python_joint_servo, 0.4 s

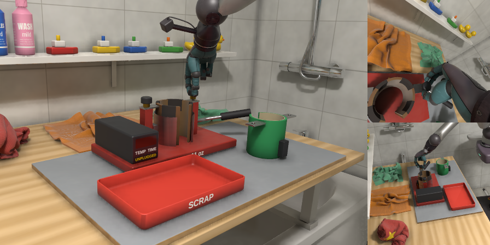R joints -31 40 -3 81 -41 45 83, 624 219 161, -1 0 -100, 89 -46 -1, 24, tips 16 27 124, 23 66 125, 6 65 125, -10 40 65, -21 39 59. Torso joints 684. Camera -112 792 324, 78 -57 -26, -59 -81 4
arm.servo_j([-0.546, 0.690, -0.052, 1.419, -0.723, 0.793, 1.450])
arm.gripper.move(0.024)
arm.move_thumb(0.016, 0.027, 0.124)
arm.move_index(0.023, 0.066, 0.125)
arm.move_middle(0.006, 0.065, 0.125)
arm.move_ring(-0.010, 0.040, 0.065)
arm.move_little(-0.021, 0.039, 0.059)
torso.move(0.684)

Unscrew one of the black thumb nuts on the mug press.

arm.servo_j([-0.046, 0.651, 0.427, 1.553, -0.637, 0.395, 0.486])
arm.gripper.move(0.008)
arm.move_thumb(0.015, 0.041, 0.120)
arm.move_index(0.023, 0.060, 0.123)
arm.move_middle(0.006, 0.057, 0.123)
arm.move_ring(-0.010, 0.040, 0.061)
arm.move_little(-0.020, 0.039, 0.055)
